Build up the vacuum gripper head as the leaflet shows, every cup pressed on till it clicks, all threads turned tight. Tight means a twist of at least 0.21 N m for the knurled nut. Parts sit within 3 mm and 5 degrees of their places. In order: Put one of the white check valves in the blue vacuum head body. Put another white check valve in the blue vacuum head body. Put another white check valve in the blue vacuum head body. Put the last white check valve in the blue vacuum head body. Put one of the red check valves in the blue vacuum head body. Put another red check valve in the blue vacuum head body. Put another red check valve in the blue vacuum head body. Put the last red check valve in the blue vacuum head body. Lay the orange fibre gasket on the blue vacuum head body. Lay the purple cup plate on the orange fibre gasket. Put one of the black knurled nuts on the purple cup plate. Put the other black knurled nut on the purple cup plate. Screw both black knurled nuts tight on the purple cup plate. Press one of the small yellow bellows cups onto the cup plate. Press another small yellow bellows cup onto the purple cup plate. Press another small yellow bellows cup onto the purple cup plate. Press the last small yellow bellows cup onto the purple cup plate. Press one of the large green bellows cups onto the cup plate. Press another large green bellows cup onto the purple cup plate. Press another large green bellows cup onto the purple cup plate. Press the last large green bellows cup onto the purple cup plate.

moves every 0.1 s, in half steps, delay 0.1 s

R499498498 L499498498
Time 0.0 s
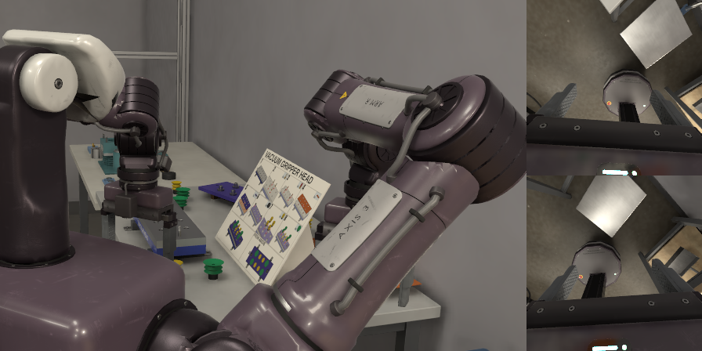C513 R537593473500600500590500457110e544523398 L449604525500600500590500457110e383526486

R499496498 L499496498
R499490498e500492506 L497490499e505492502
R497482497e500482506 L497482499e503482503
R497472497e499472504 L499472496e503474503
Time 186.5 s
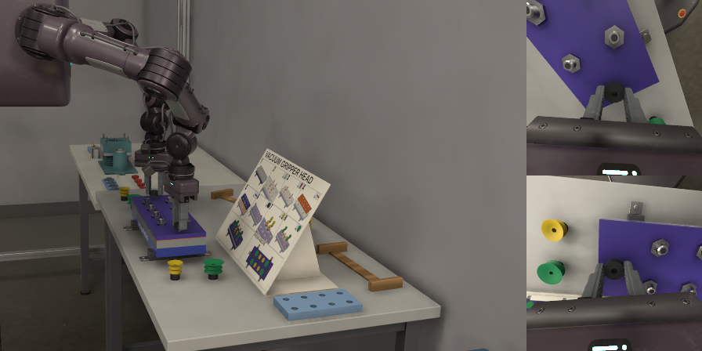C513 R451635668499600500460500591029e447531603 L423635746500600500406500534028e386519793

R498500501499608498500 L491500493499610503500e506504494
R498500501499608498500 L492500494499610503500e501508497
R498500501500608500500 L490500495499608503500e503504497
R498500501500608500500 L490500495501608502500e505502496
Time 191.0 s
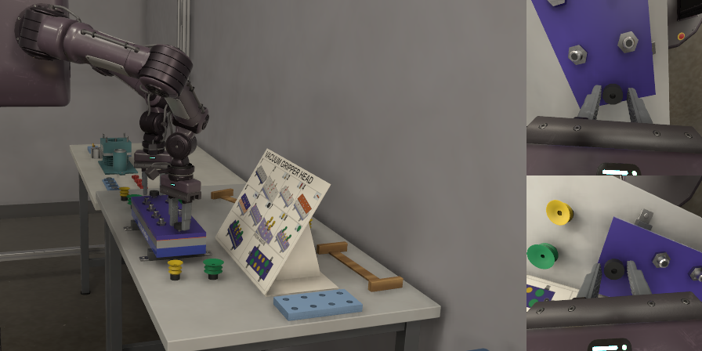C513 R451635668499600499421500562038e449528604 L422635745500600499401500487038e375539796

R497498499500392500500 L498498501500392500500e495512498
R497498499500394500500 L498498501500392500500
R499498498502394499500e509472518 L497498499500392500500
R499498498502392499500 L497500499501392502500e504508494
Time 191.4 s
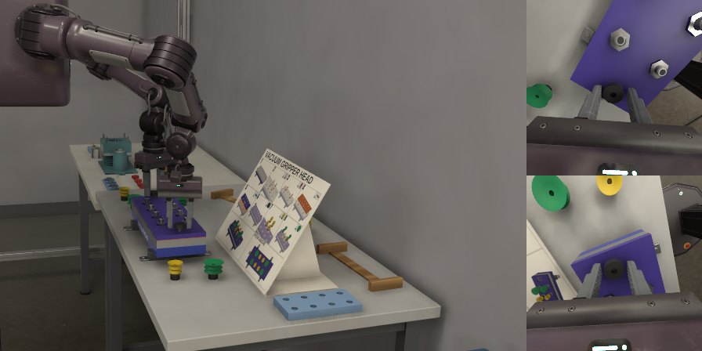C513 R451635668500600499401500484038e450524607 L422635745501600499443500418038e372542796

R498498501500392500500 L500500500500394500500e508498497
R498500501500400500500 L500498500500402500500
R498498501500440500500 L497498499500438500500
R497498499500480500500
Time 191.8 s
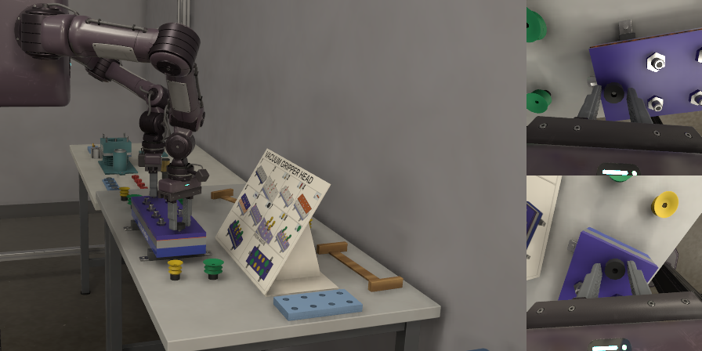C513 R451635668501600500444500417038e452517611 L422635745500600500520500402038e372543795

hold
R499500498500500500483 L497498499500500500483
hold
R497498499
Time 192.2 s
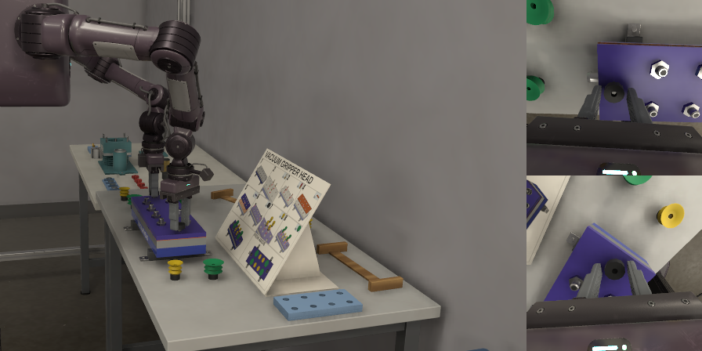C513 R451635668500600500451500413038e452517611 L422635745500600500529500404038e372544795

hold
hold
hold
R498498501500508500500 L497500499500508500500
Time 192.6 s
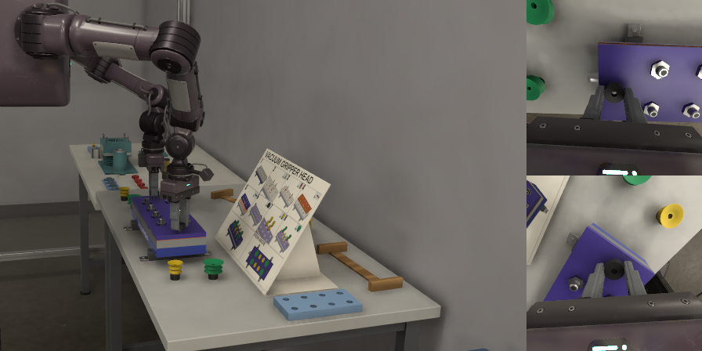C513 R451635668500600500451500413029e452517611 L422635745500600500529500404029e372544795

R498498501500546500500 L497500499500546500490
R498498501500588500500 L497500499500588500500
R498498501500606500500 L499500498500604500500e515480501
R498498501500608500500 L499500496500606500500
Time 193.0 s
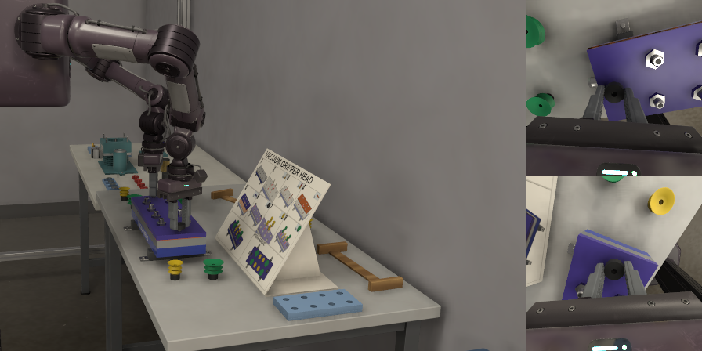C513 R451635668500600500424500434029e451520609 L422635745500600500494500400029e372542795

R498498501500608500500 L499500496500608500500
R498498501500608500500 L498500494500610500500
R498498501500608500500 L496500495500608500500
R498498501500608500500 L496500495500608500500e516480498
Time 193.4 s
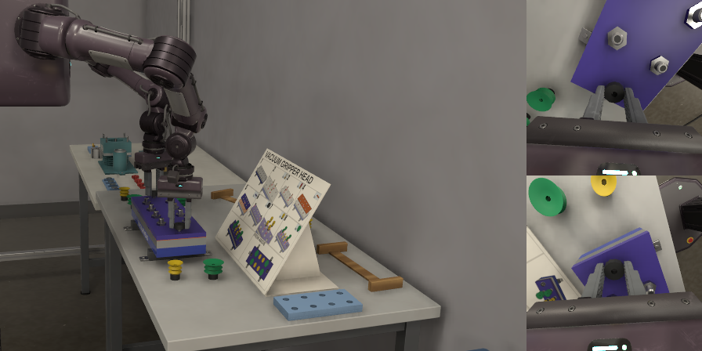C513 R451635668500600499401500511029e450525606 L422635746500600500423500437029e375538796

R498498501500608500500 L495500493500608500500
R498498501500608500500e494518496 L495500493500608500500
R498498501500608500500 L494500494498610501500
R498498501500610500500 L494500494498610501500
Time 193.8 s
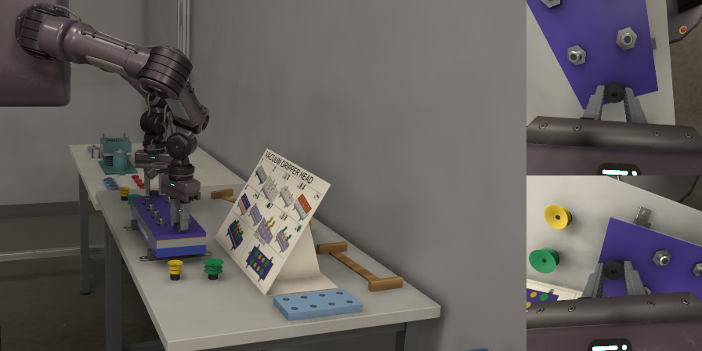C513 R451635668499600499441500581029e448530603 L422635746500600500401500514029e377534796

R498498501499610498500 L494500494498608501500e520476495
R498498501499608498500 L492500494499608503500
R498498501500608500500e495514498 L492500494501608502500
R498498501500608500500 L490500495501610502500
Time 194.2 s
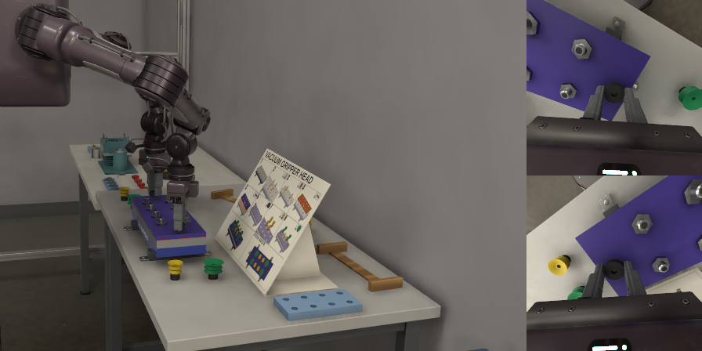C513 R451635668499600500520500598029e446534601 L423635746500600500443500582029e381529795

R498500501499608498500 L490500495501608502500
R498500501499608498500 L490500497501608502500
R498500501500608500500 L490500497501610502500e521478488
R498500501500608500500 L491500499501610502500e523472487
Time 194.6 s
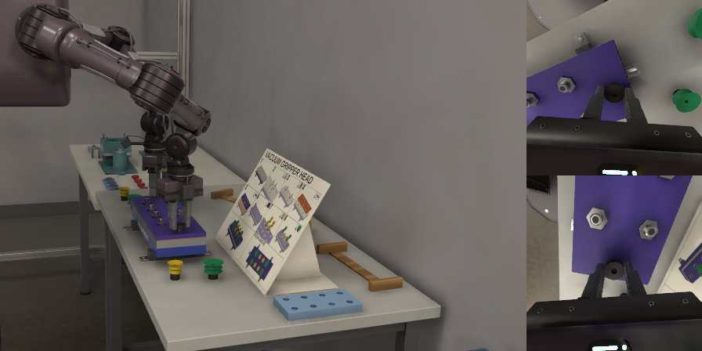C513 R451635668500600500586500551029e444538599 L423635745500600500523500597029e384525794

R498500501500608500500 L491500499501608502500e521472488
R498500501500608500500 L492500501503608501500e513484493
R498500501500608500500 L492500501503608501500e507496495
R498500501500608500500 L492500501500608500500e501504497
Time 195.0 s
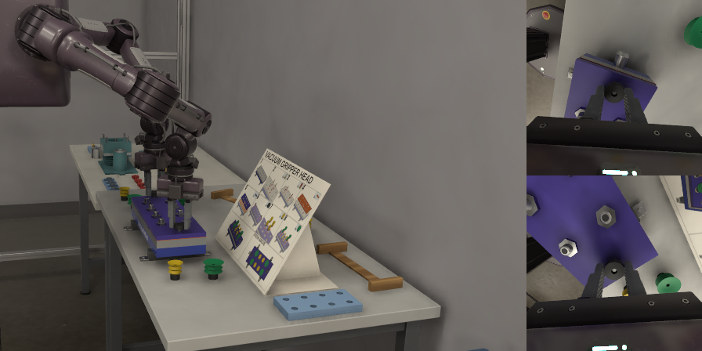C513 R451635668500600500596500470029e442542599 L423635745500600500588500548029e387520792

R498500501500608500500 L492500501500608500500e503500497
R498500501500600500500 L494500502502600499500
R498500501500560500500 L494500502500562500500
R498498501500520500500
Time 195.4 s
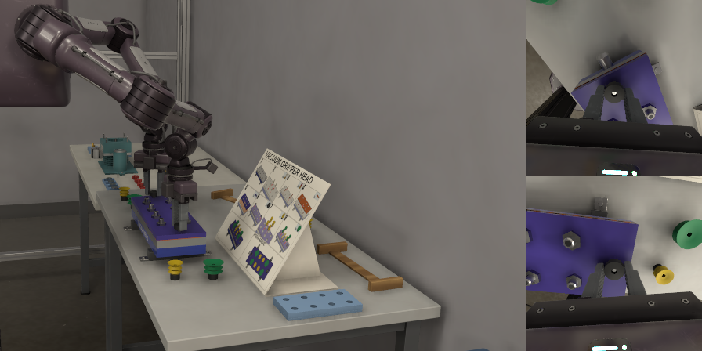C513 R451635668500600500545500411029e440545598 L422635745501600500596500470029e388519792

hold
L496500501500500500500
R498498501500500500510 L496500501500500500510
R498498501500500500509e504494505
hold
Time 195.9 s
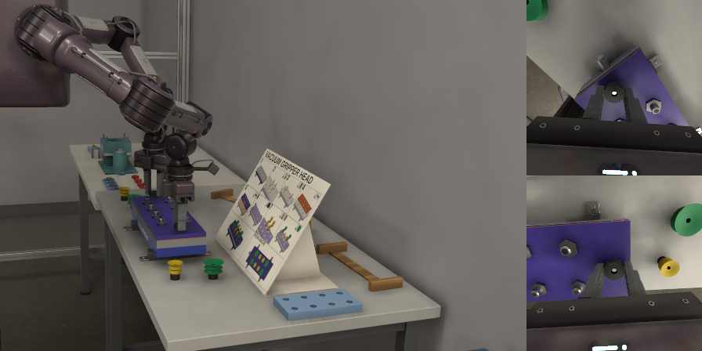C513 R451635668500600500536500407029e440546598 L422635745501600500592500462029e388518792

hold
hold
L498498501500500500500
R497500499500492500500 L497498499500492500500
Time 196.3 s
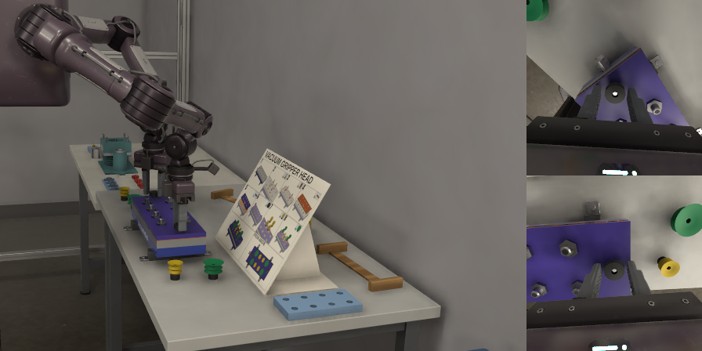C513 R451635668500600500536500407038e440545598 L422635745500600500592500462039e388518792

R497500499500454500500 L497498499500454500500
R497498499500414500500 L497500499500414500500
R497498499500396500500 L500500500500396500500
R497500499500392500500e513482506 L498498501500392500500
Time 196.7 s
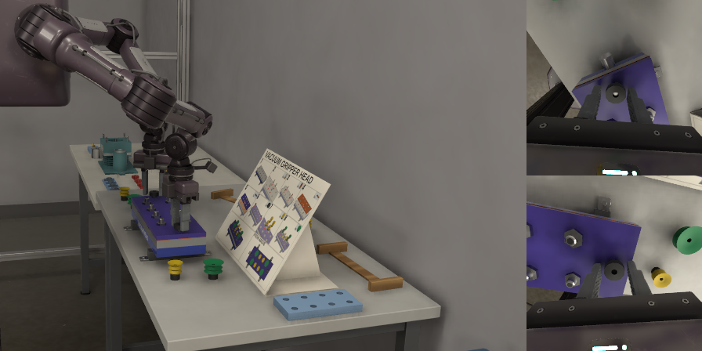C513 R451635668500600500566500425038e441544598 L422635745500600500600500495039e386520793

R498498501500392500500 L496498501502392499500
R498498501500392500500 L497500499502394499500
R498498501500392500500 L499500498500392500500
R497498499500392500500 L497498499500392500500e489518504
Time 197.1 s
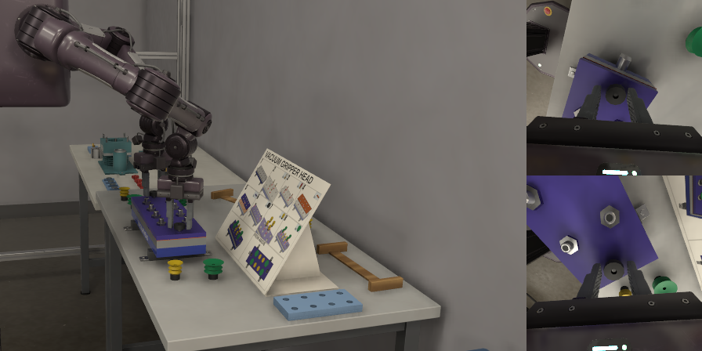C513 R451635668500600500600500498038e443540599 L422635745500600501571500570039e383527794

R497498499500392500500 L497498499500392500500
R496500499500392500500e512480509 L499498498500392500500
R497500499502394499500 L498500501500394500500
R499498498502394499500 L498500501502392499500
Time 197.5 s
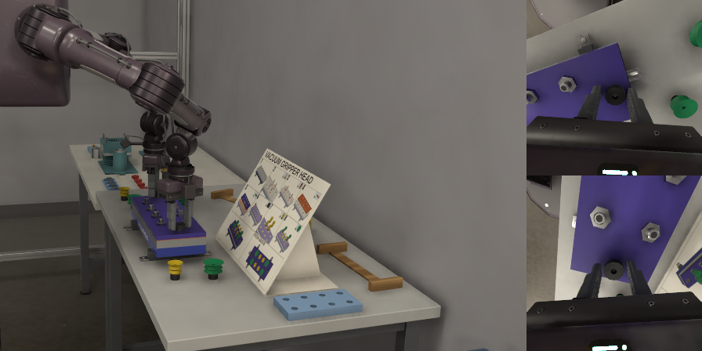C513 R451635668499600500569500573038e445537601 L422635745499600500495500600039e380531795

R497498499500392500500 L497498499502392499500
R496498501500392500500e512480517 L497498499499394498500e492514501
R498498501500392500500 L497500499500394500500
R497498499500392500500 L500498500500392500500
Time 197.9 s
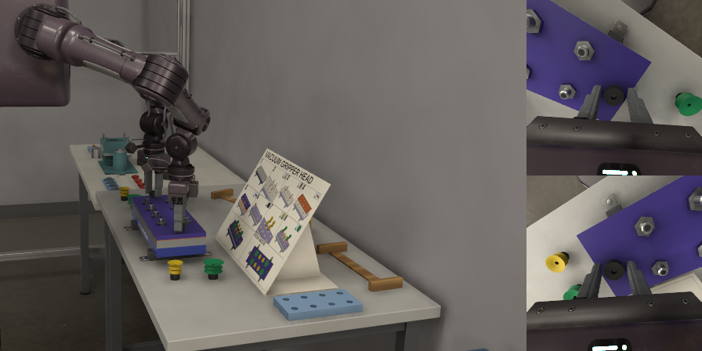C513 R451635668499600500493500600038e447533602 L422635745500600500423500564039e377535796

R497498499500394500500 L497498499500392500500
R499498498502394499500 L497500499500392500500
R499498498502392499500e510476516 L497500499500392500500
R497500499500392500500 L497498499500392500500
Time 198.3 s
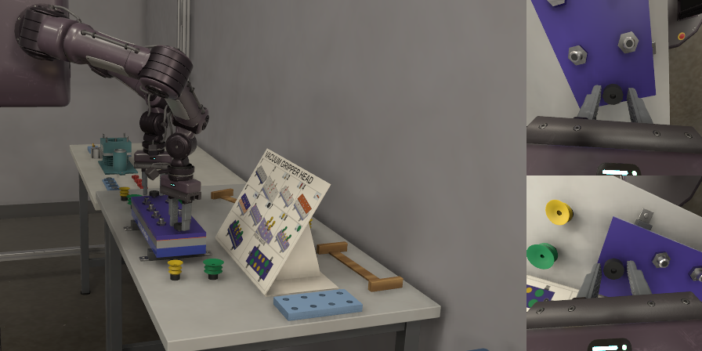C513 R451635668499600500422500562038e448529604 L422635745500600499401500486039e374540796

R498500501500392500500 L498498501500394500500e496512495
R497498499500392500500 L498500501500394500500
R498498501500394500500 L498500501500392500500e499510496
R497500499500394500500 L497500499500392500500e506500498
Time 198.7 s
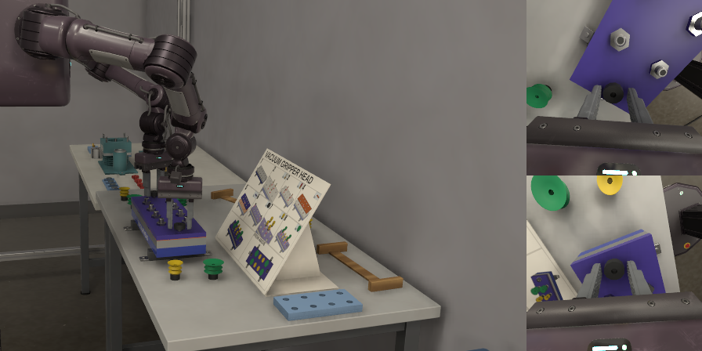C513 R451635668500600499401500483038e450523607 L422635745500600499443500418039e372543795

R497498499500392500500 L497498499500394500500
R497498499500400500500 L499498498500400500500
R499498498500438500500 L497498499500438500500
L497498499500480500500
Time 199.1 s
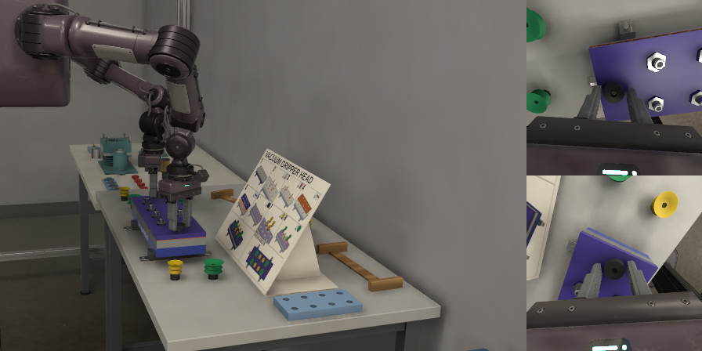C513 R451635668500600499444500417038e452519611 L422635745500600500520500402039e371545795

hold
R497500499500500500483 L497500499500500500483
hold
hold
hold
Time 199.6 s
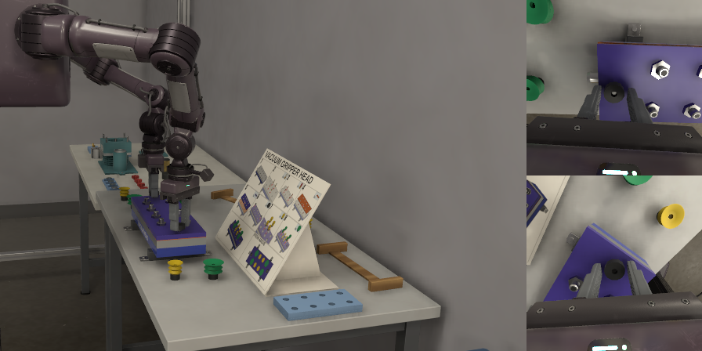C513 R451635668500600500452500412038e452518611 L422635745500600500529500404039e371545795

hold
hold
R498498501500508500500 L499498498500508500500
R498498501500546500500 L499498498500546500500e511488500
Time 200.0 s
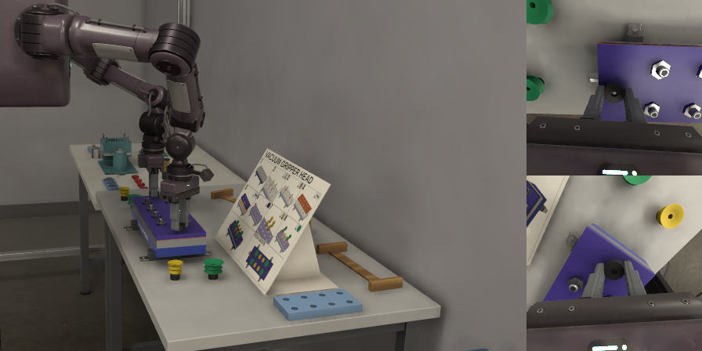C513 R451635668500600499451500413029e452518611 L422635745500600500528500404029e371545795

R498498501500588500500 L499498498500588500500
R498498501500606500490e495520487 L499498498500604500490
R498498501500608500500 L499498496499608498500
R498498501500608500500 L499498496500608500500
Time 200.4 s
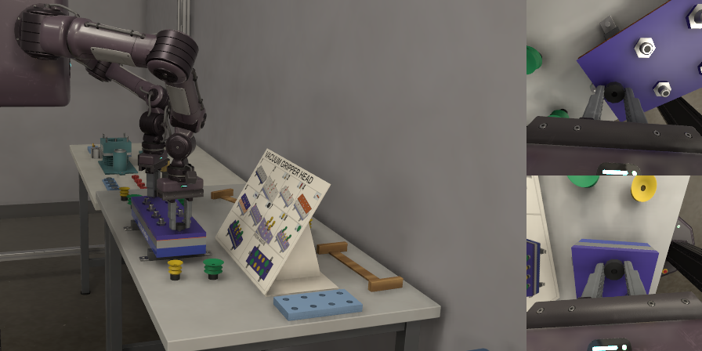C513 R451635668500600499408500461029e451521609 L422635746500600500465500406029e372543795

R498498501500608500500 L498498494500608500500e517480500
R498498501502608499500 L498498494500610500500
R498498501502608499500 L497498492500610500500
R498498501500608500500e494518496 L495498493498608501500
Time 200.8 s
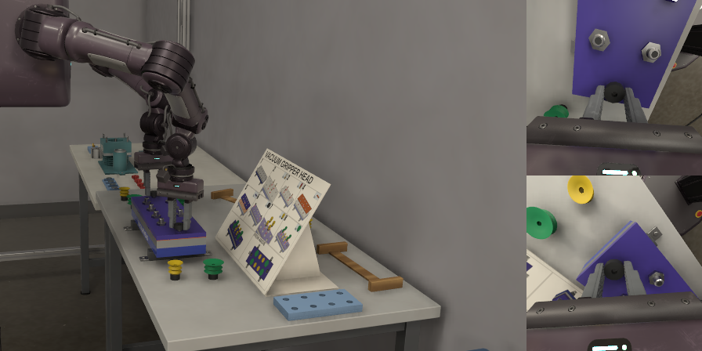C513 R451635668499600500409500542029e449527605 L422635746500600500407500463029e375539796

R498498501499608498500 L495498493498608501500
R498498501499608498500 L495498491498610501500
R498498501499608498500 L493498492498610501500e520478495
R498498501499608498500 L493498492498610501500e520476495
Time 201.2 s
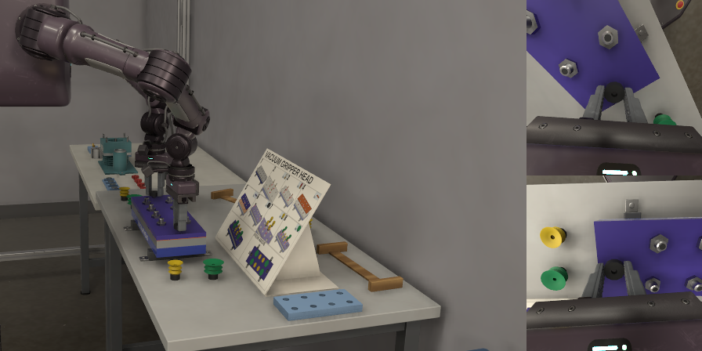C513 R451635668499600500470500595029e447531603 L423635746500600500410500543029e377535796

R498498501499608498500 L491498493498610501500e517482494
R498498501499606498500 L491498493499608503500e519482493
R498498501499608498500 L490498495501608502500e519480493
R498498501500608500500 L490498495500610500500e517478494
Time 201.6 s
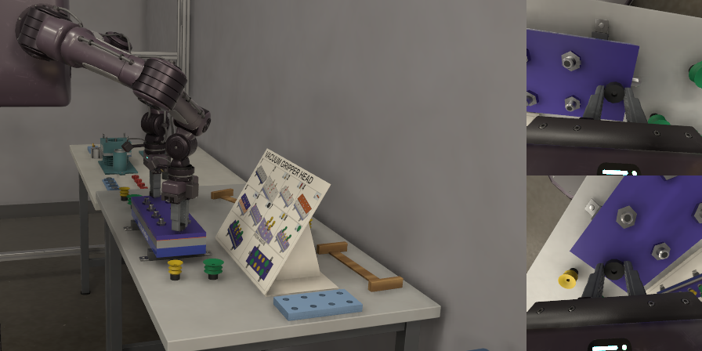C513 R451635668499600500550500587028e445535601 L423635746500600500471500596029e381530795

R498498501500606500500 L488498496501610502500e518480491
R498500501500608500500 L489498498501610502500e518478491
R498500501500608500500 L489498500501608502500e521476488
R498500501500608500500 L489498500501608502500
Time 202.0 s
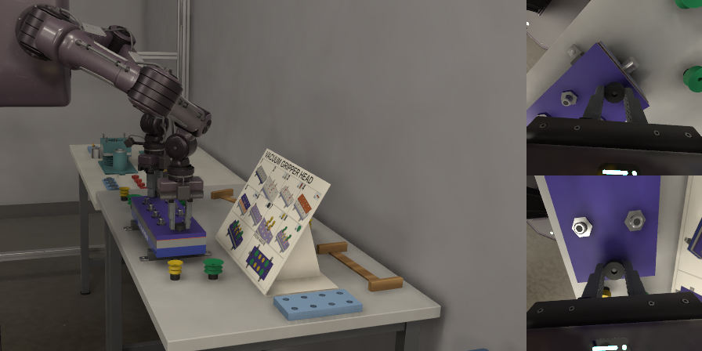C513 R451635668500600501598500522028e443539599 L423635745501600500552500586029e384525794

R498500501500608500500e495512504 L490498501503608501500
R498500501500608500500 L490498501503610501500e514486491
R498500501500606500500 L492498503503608501500e510494492
R498500501500608500500 L492498503503608501500
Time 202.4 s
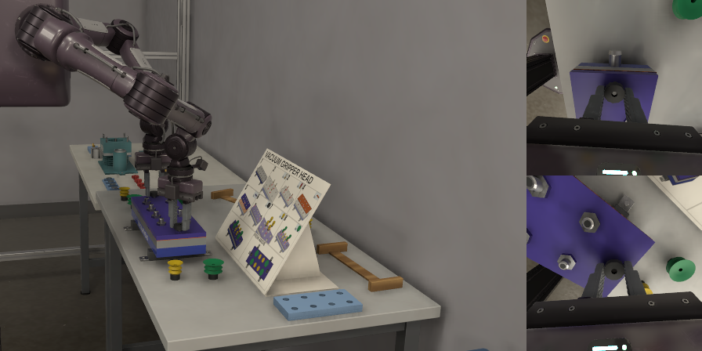C513 R451635668500600501582500443028e441542598 L422635745501600500598500520029e387520793

R498500501500600500500 L492498503503602501500
R498500501500562500500 L494498502502564499500
hold
hold
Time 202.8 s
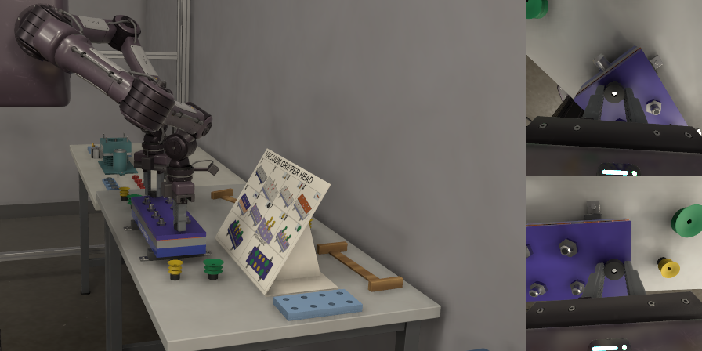C513 R451635668501600500537500407028e440546598 L422636745501600500592499462029e389517791

hold
R498498501500500500510 L496498501500500500510
L496498501501500502509
hold
L496498501500500500500
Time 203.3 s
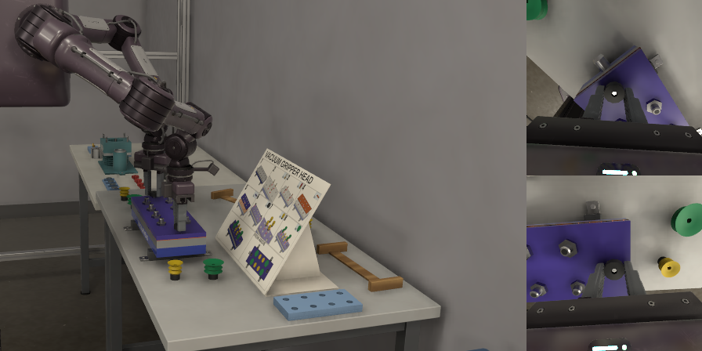C513 R451635668501600500536500407031e440546598 L422635745500600500592500462029e389517791

hold
hold
R497500499500476500500 L498498501500476500500
R497500499500432500500 L498498501500432500500
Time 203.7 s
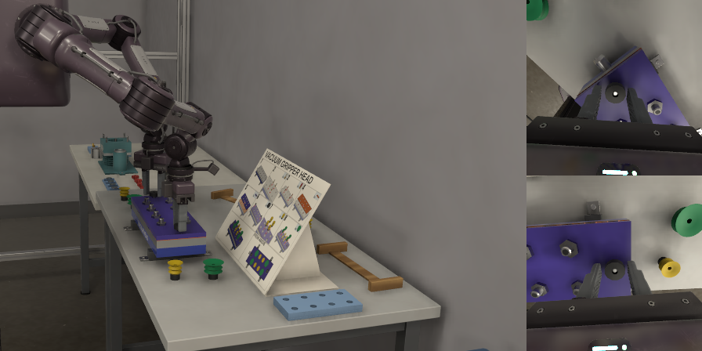C513 R451635668500600500539500408038e440546598 L422635745500600500593500464038e389517791

R497498499500402500500 L497500499500402500500
R498498501500392500500e513480508 L496500501500394500500
R498500501500392500500 L498500501500392500500
R498498501500394500500 L497500499500392500500
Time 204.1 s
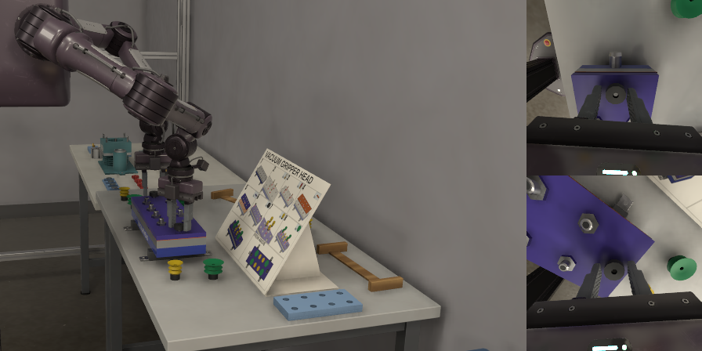C513 R451636668500600501591500458038e441543598 L422635745500600500593500536038e386522793

R497498499500392500500 L497500499500392500500
R497498499499392498500 L498498501500392500500
R497498499500392500500e512480509 L498498501502392499500e492518503
R498498501500392500500 L497498499500394500500
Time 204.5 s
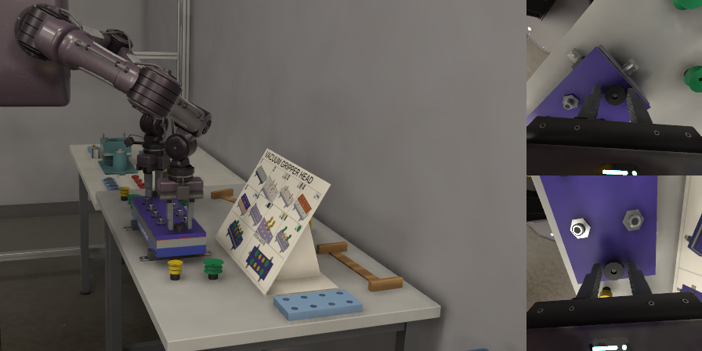C513 R451636668500600500592500539038e443540599 L422635745500600500536500593038e382528795

R498498501502394499500 L497498499500394500500
R497498499500394500500 L497500499500392500500
R499498498500394500500e513478512 L497500499500392500500
R497500499500392500500 L497498499500394500500
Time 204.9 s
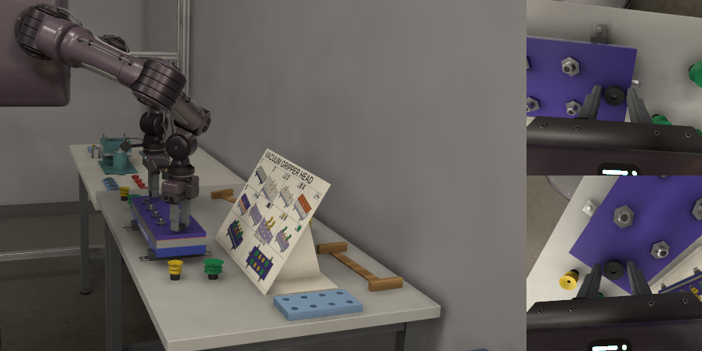C513 R451635668499600500534500594038e445536601 L422635745499600499455500589038e379532796

R497498499500392500500 L500498500500394500500e495514498
R497498499500392500500 L497500499500392500500
R498498501502392499500 L497500499502392499500
R498498501502394499500 L497500499500394500500
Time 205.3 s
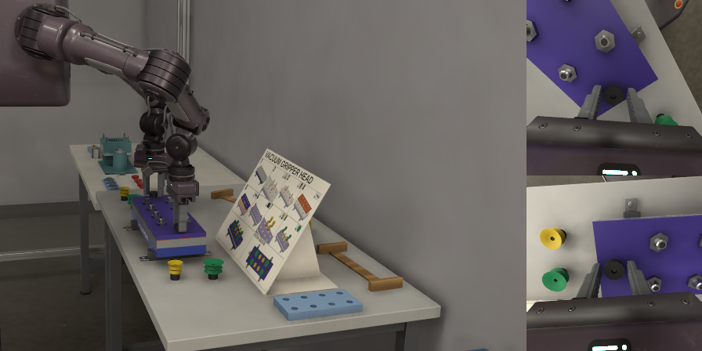C513 R451635668499600500453500588038e447531603 L422636745500600499404500527038e376536796

R497498499500394500500 L498498501500394500500
R497500499500392500500e511476517 L498498501500392500500e495514498
R497500499500392500500 L497498499500392500500
R500498500500392500500 L499500498500392500500
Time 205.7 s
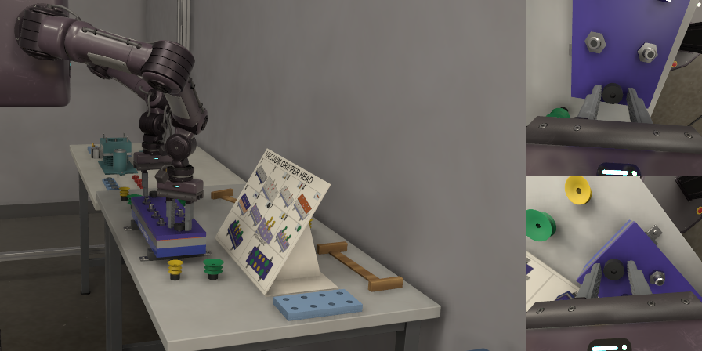C513 R451636668500600500403500525038e449527605 L422635745500600500415500448038e374540796

R497498499500394500500 L499500498500392500500
R497498499500394500500 L497498499500394500500e496512495
R497498499500392500500 L497498499500392500500e506498498
R497498499500392500500 L498498501500392500500
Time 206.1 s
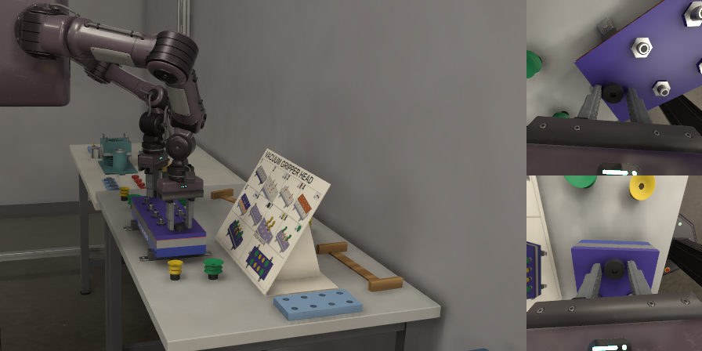C513 R451635668500600499416500445038e451522609 L422635745500600500481500402038e372544795

R498500501500418500500 L498498501500418500500
R500498500500462500500 L497500499500462500500
hold
hold
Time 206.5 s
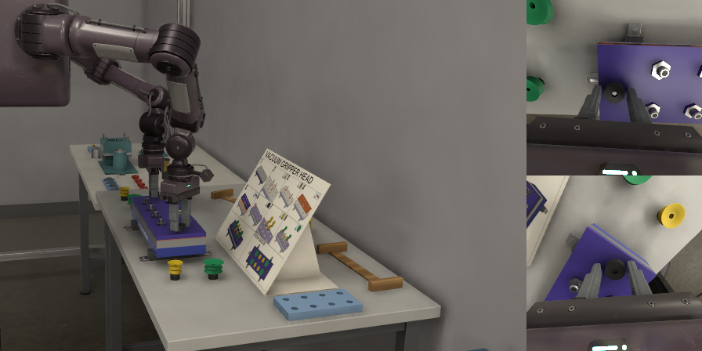C513 R451635668501600500451500413038e452518611 L422636745500600500529500404038e371545795

R497500499500500500483 L497498499500500500483
hold
hold
hold
R498498501
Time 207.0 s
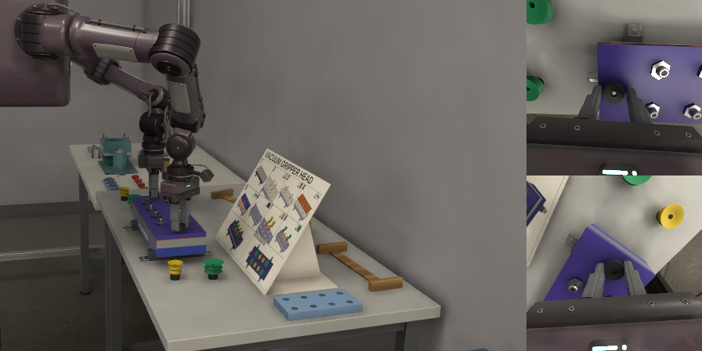C513 R451636668500600499451499413028e452518611 L422635745500600500529500404031e371545795

hold
R498498501502526499500 L499498498499526498500e507490502
R498498501502570499490e497510492 L499498498499570498500
R498498501500598500500 L499498498500598500500
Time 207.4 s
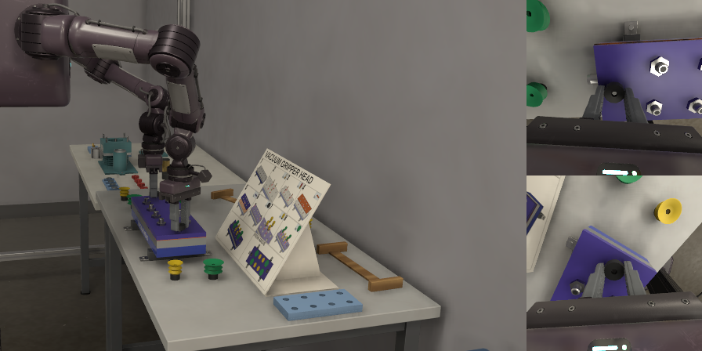C513 R451636668500600499438500421028e452519611 L422635745501600500514500401029e372544795

R498498501500606500500 L499498498500606500500
R498498501502606499500 L499498496500608500500
R498498501502608499500 L499498496500608500500e516480498
R498498501500608500500 L498498494500608500500
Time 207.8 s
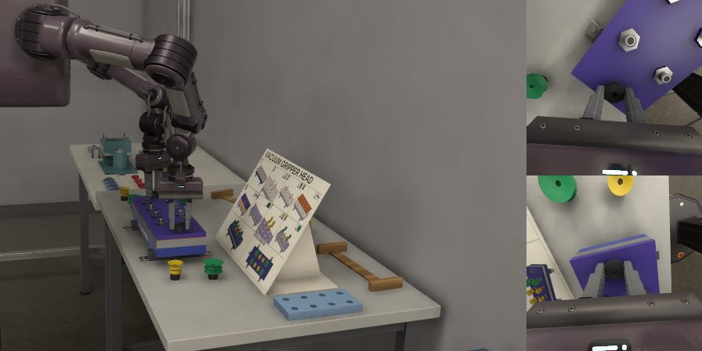C513 R451636668500600499400500491028e450524607 L422636746500600500438500422029e373541796

R498498501500608500500 L498498494500608500500
R498498501499608498500 L495498493500610500500
R497498499499608498500 L495498493500610500500e520482495
R497498499501608497500 L495498493500610500500e520476497
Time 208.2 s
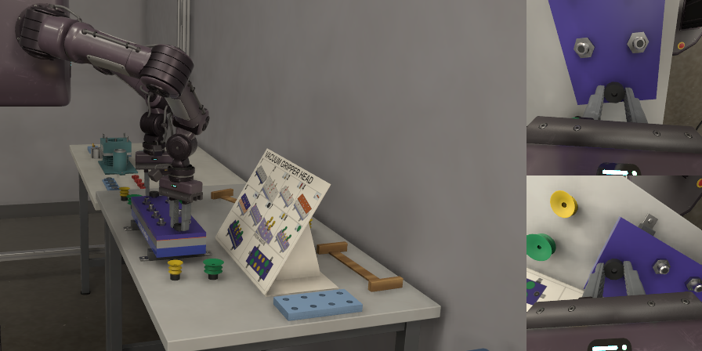C513 R451636668499600499426500568027e448529604 L422636746500600500400500493029e376537796

R498498501499606498500 L493498492498608501500
R498498501499608498500e495516498 L493498492499608503500
R498498501499608498500 L491498493501610502500
R498498501499608498500 L491498493501610502500
